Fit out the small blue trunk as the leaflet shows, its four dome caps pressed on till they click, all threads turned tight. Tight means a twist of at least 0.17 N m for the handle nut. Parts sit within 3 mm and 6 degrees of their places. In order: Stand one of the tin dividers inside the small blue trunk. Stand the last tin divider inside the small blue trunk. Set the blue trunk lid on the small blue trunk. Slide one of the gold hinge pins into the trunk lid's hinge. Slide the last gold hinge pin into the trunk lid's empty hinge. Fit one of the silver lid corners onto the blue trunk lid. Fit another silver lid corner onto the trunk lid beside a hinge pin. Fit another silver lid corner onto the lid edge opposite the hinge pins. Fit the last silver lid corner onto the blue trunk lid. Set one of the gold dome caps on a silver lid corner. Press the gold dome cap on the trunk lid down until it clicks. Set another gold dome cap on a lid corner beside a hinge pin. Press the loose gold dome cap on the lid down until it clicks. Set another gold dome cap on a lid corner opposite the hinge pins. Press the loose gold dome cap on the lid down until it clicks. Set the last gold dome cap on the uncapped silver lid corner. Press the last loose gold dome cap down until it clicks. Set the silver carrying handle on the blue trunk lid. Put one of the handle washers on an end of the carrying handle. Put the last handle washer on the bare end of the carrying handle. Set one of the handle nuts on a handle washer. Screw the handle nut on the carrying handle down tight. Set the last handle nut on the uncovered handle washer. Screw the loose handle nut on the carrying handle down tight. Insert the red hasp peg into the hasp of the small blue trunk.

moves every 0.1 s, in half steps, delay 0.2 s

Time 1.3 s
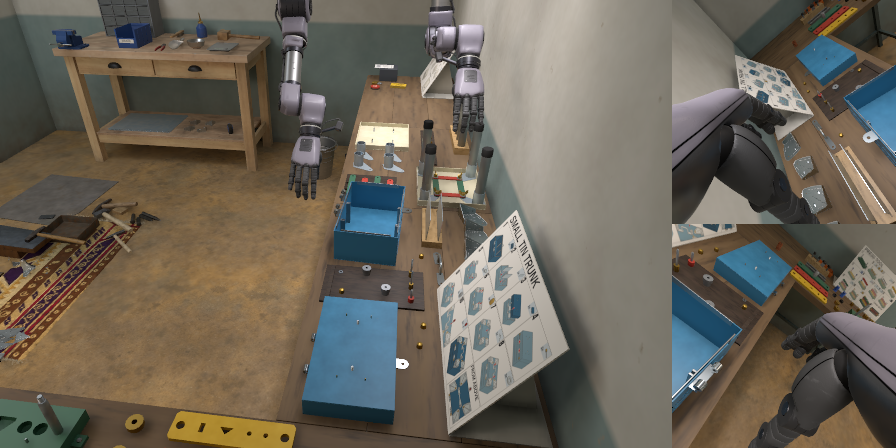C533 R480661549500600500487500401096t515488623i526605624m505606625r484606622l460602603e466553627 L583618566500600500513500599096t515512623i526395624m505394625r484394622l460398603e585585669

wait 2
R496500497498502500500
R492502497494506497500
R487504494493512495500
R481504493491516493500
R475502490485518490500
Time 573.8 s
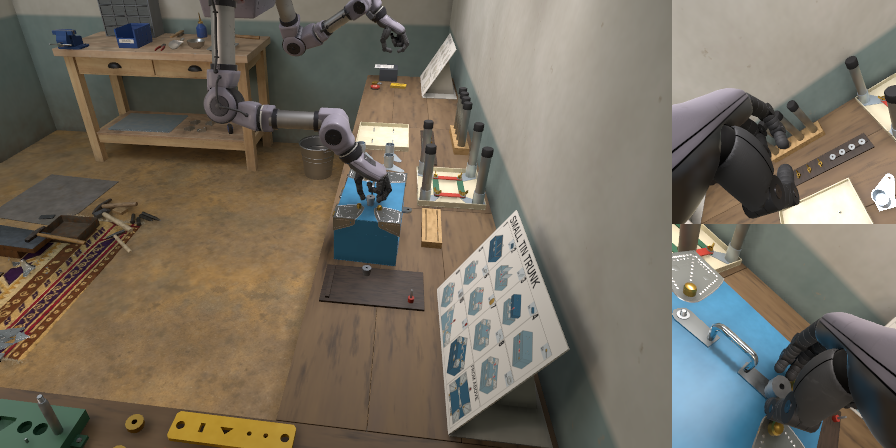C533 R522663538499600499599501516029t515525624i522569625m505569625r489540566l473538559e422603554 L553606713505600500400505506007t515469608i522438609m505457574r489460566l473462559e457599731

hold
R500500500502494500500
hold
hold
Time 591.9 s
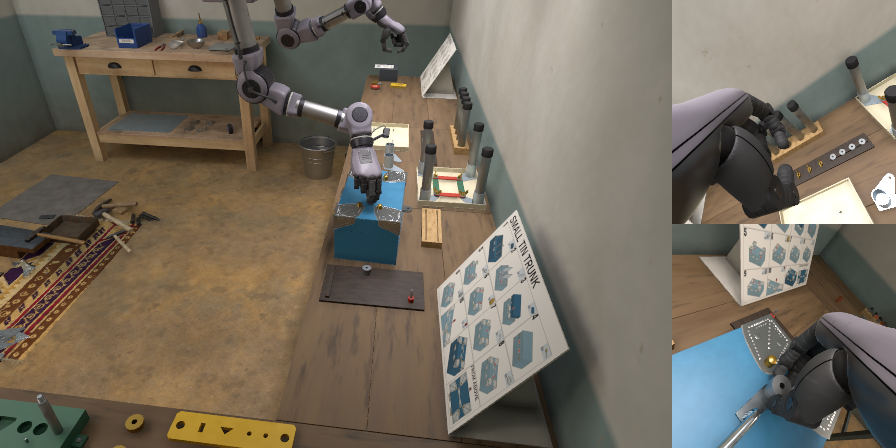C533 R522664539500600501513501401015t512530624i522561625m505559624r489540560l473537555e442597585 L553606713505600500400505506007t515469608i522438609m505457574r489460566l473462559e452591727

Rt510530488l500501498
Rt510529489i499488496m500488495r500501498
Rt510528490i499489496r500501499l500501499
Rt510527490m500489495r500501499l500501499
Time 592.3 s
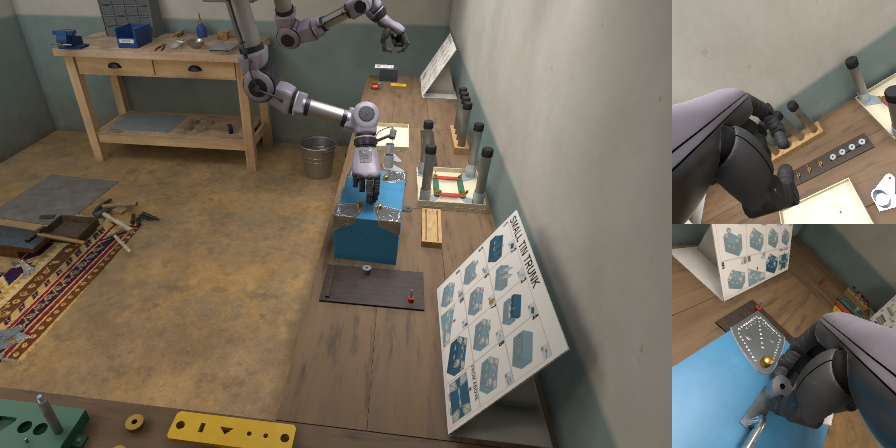C533 R522664539500600501504501400015t511530624i522560625m505559625r488541557l473538552e444597585 L553606713505600500400505506007t515469608i522438609m505457574r489460566l473462559e452591727

Ri499490496m500490495r500501499l500501499
Rt510525491r500501499l500501499
Rm500491496
R502500498500502500500
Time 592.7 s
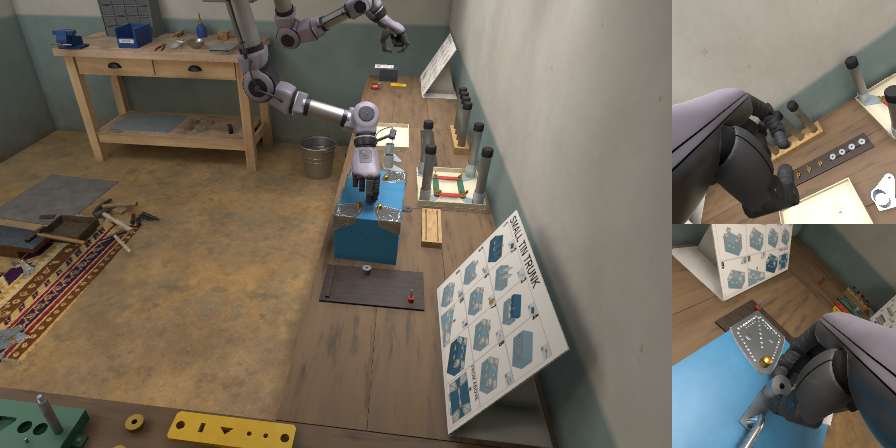C533 R522664539500600501504501400015t512529624i522560625m505559625r488542556l472539551e444597585 L553606713505600500400505506007t515469608i522438609m505457574r489460566l473462559e452591727

R502500498500512500500
R502500498500522500500
R504500499500526500500t510526491
R504498499500526498500
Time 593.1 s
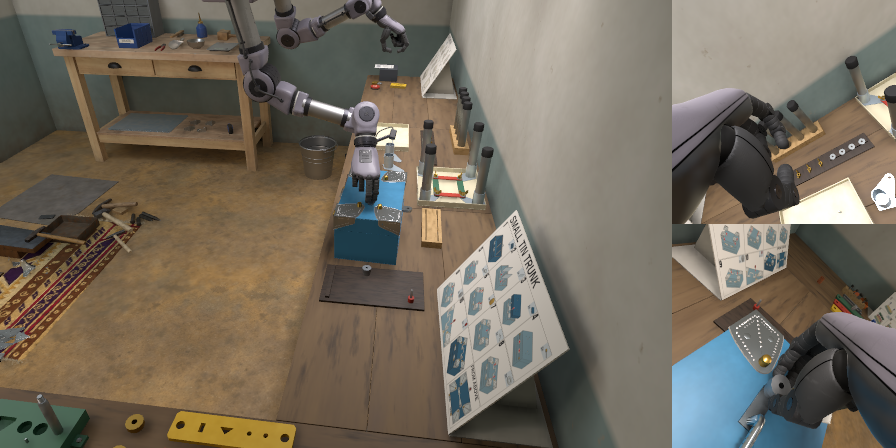C533 R522664539500600501498501400015t513529624i522560625m505559625r488543556l472540551e446597585 L553606713505600500400505506007t515469608i522438609m505457574r489460566l473462559e452591727

R504498497500516498500
R506500497500506500500
hold
R506498497
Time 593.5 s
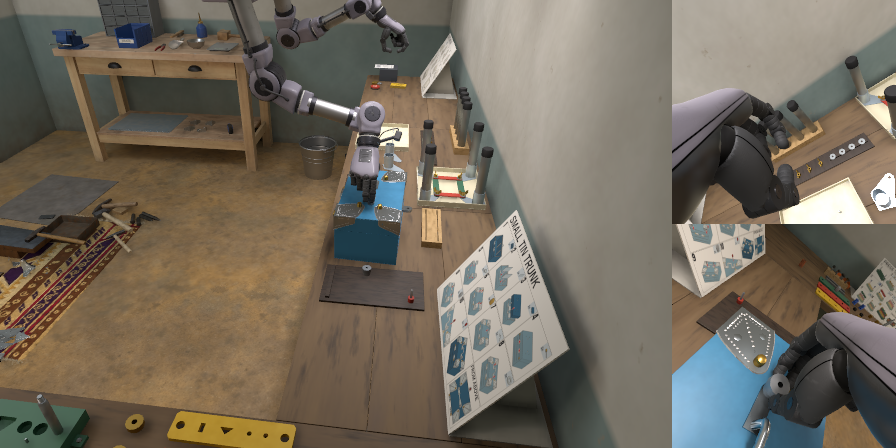C533 R521664539500600501484501401014t513530624i522561625m505557624r488543556l472540551e449596585 L552606713505600500400505506007t515469608i522438609m505457574r489460566l473462559e452591727

hold
Rt511525491i499487496m500494498
Rt508519494i499490497m500496498
Rt503507498i500497499m500498499
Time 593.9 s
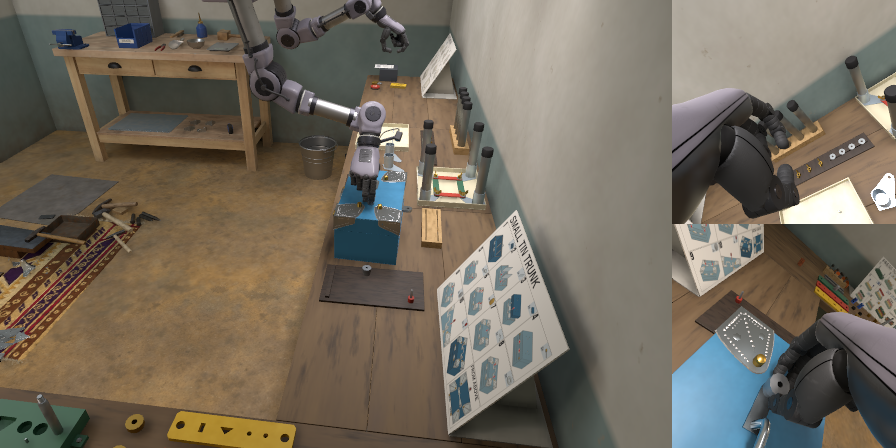C533 R521664539500600501484501401014t513530624i522562625m505557624r488543556l472540551e449596585 L553606713505600500400505506007t515469608i522438609m505457574r489460566l473462559e452591727

Rt499500500i500500499m500500499
Rt500499500i500501500m500501500
Ri500501500m500501500
Rt501500500i500501500m500501500
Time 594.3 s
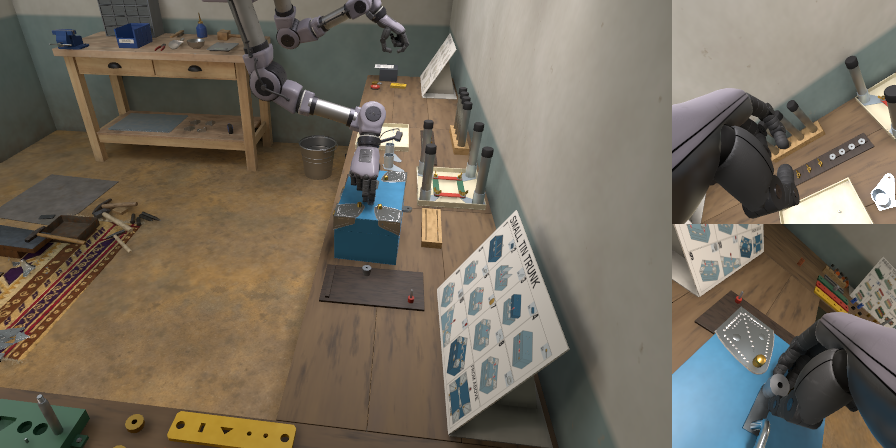C533 R521664539500600501484501401018t511528624i522563625m505558624r488543556l472540551e449596585 L553606713505600500400505506007t515469608i522438609m505457574r489460566l473462559e452591727

Rt501499500i500503500m500503500
Rt502495500i501507501m500509500r500499503l500499502
R502500500t504495499i501507500m500512500r500499505l500499504
Rm500508500r500499505l500499504
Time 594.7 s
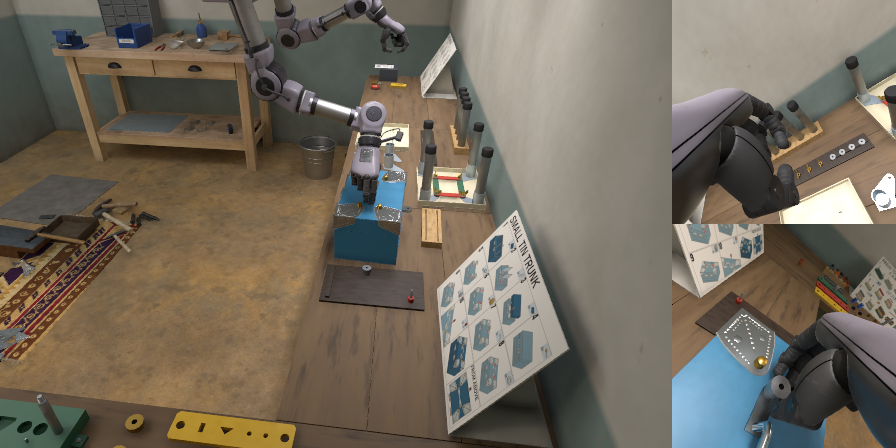C533 R522664539500600501484501401025t512525624i522566625m505563624r488543556l472540551e449596585 L553606713505600500400505506007t515469608i522438609m505457574r489460566l473462559e452591727

Rt501500500i500501500m500503501r500499506l500499505
Rr500499505l500499504
Rr500499504l500499504
hold
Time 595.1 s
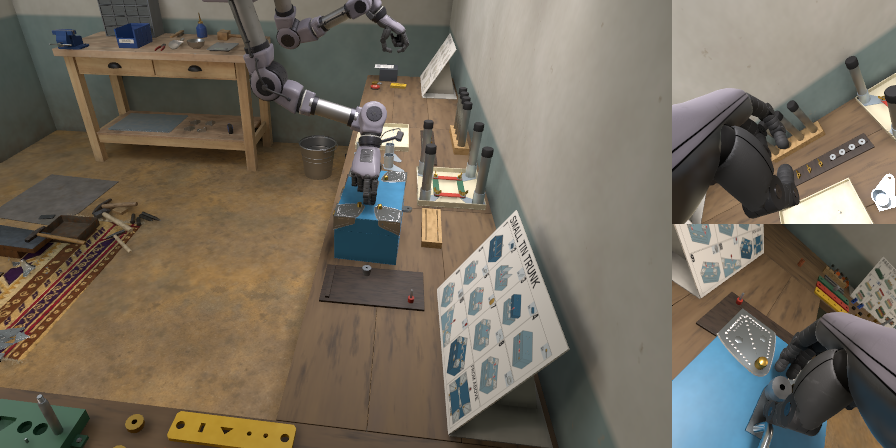C533 R522664539500600501484501401034t515522624i523570625m505571625r489541564l473538557e449596585 L553606713505600500400505506007t515469608i522438609m505457574r489460566l473462559e452591727

hold
hold
hold
hold
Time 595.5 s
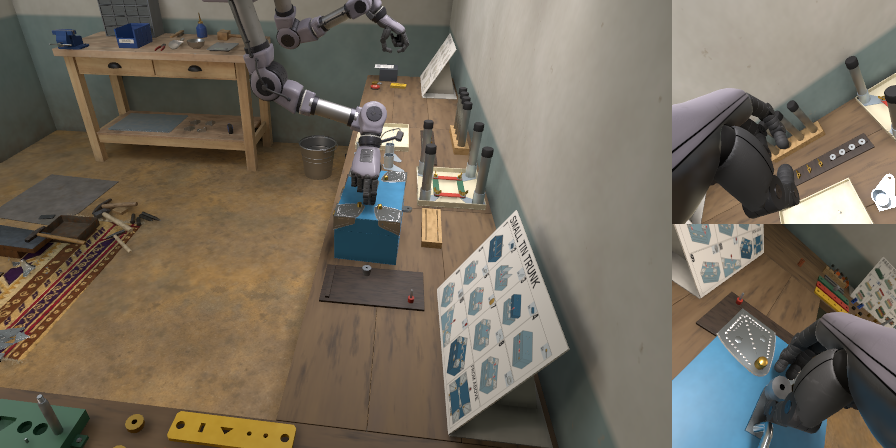C533 R522664539500600501484501401033t515523624i523570625m505571626r489540565l473538559e449596585 L553606713505600500400505506007t515469608i522438609m505457574r489460566l473462559e452591727

Rr500500501
hold
hold
hold
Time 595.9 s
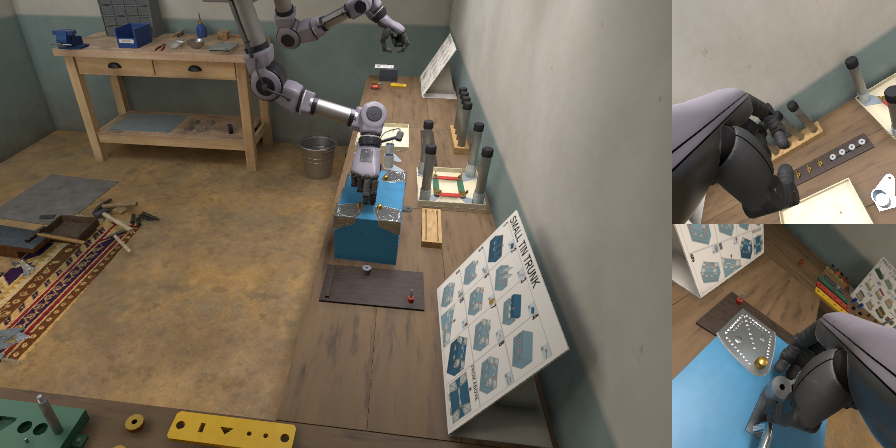C533 R522664539500600501484501401033t515523624i523570625m505571626r489540566l473538559e449596585 L553606713505600500400505506007t515469608i522438609m505457574r489460566l473462559e452591727

hold
hold
hold
hold
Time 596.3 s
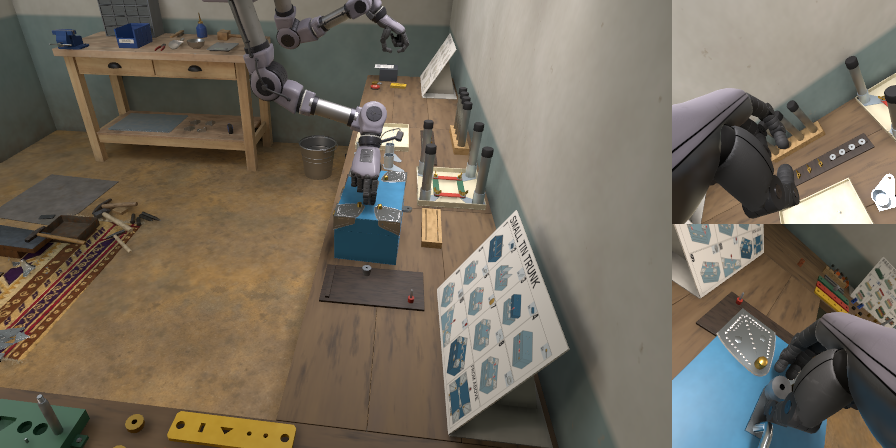C533 R522664539500600501484501401033t515523624i523570625m505571626r489540566l473538559e449596585 L553606713505600500400505506007t515469608i522438609m505457574r489460566l473462559e452591727

hold
hold
hold
hold
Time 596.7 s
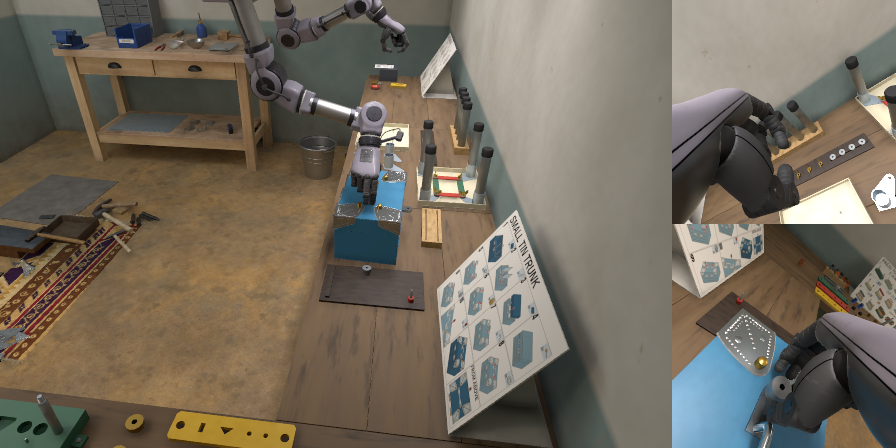C533 R522664539500600501484501401033t515523624i523570625m505571626r489540566l473538559e449596585 L553606713505600500400505506007t515469608i522438609m505457574r489460566l473462559e452591727

hold
hold
hold
hold
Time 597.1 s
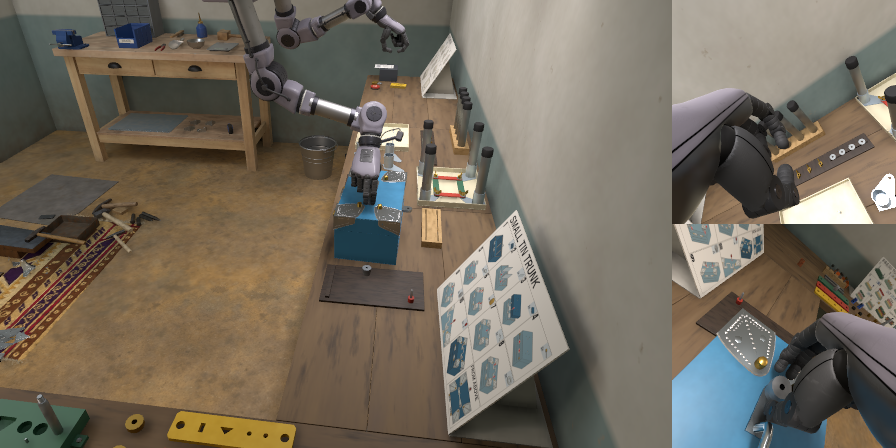C533 R522664539500600501484501401033t515523624i523570625m505571626r489540566l473538559e449596585 L553606713505600500400505506007t515469608i522438609m505457574r489460566l473462559e452591727

hold
hold
hold
hold
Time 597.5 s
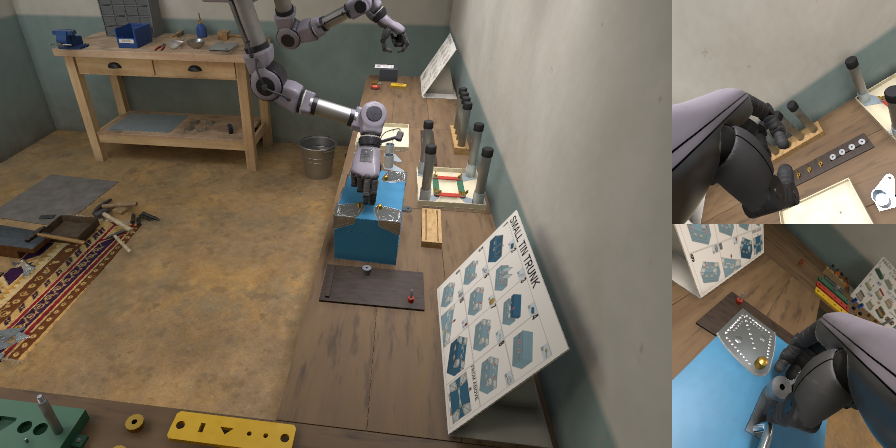C533 R522664539500600501484501401033t515523624i523570625m505571626r489540566l473538559e449596585 L553606713505600500400505506007t515469608i522438609m505457574r489460566l473462559e452591727

hold
hold
hold
hold
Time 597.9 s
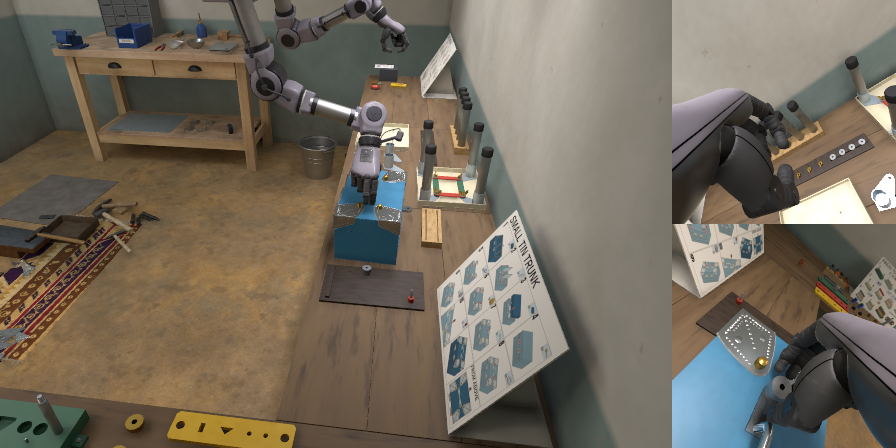C533 R522664539500600501484501401033t515523624i523570625m505571626r489540566l473538559e449596585 L553606713505600500400505506007t515469608i522438609m505457574r489460566l473462559e452591727

hold
hold
hold
hold
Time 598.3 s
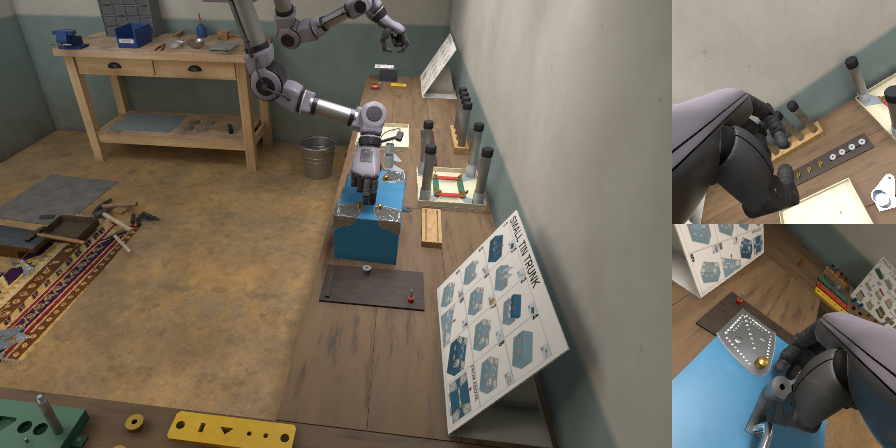C533 R522664539500600501484501401033t515523624i523570625m505571626r489540566l473538559e449596585 L553606713505600500400505506007t515469608i522438609m505457574r489460566l473462559e452591727

hold
hold
hold
hold
